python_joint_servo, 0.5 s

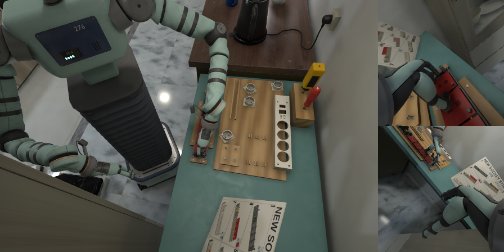R joints 34 29 -38 101 75 -82 12, 438 -50 109, 0 0 -100, 47 88 0, 81, tips 13 -10 103, 18 89 104, 3 90 105. L joints 22 60 -45 95 86 -42 4, 425 274 24, -10 -14 -99, -83 56 1, 29, tips 12 -10 91, 13 -68 91, 5 -36 59. Torso joints 370. Base. Camera 769 163 819, -50 12 -86, 38 92 -9
right.servo_j([0.597, 0.498, -0.665, 1.766, 1.302, -1.430, 0.215])
right.gripper.move(0.081)
right.move_thumb(0.013, -0.010, 0.103)
right.move_index(0.018, 0.089, 0.104)
right.move_middle(0.003, 0.090, 0.105)
left.servo_j([0.387, 1.054, -0.783, 1.659, 1.494, -0.738, 0.063])
left.gripper.move(0.029)
left.move_thumb(0.012, -0.010, 0.091)
left.move_index(0.013, -0.068, 0.091)
left.move_middle(0.005, -0.036, 0.059)
torso.move(0.370)
base.move(0.000, 0.000, 0.000)

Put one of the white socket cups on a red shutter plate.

right.servo_j([0.597, 0.498, -0.665, 1.767, 1.302, -1.430, 0.215])
left.servo_j([0.412, 1.133, -0.762, 1.761, 1.518, -0.791, 0.159])
left.move_middle(0.005, -0.037, 0.061)
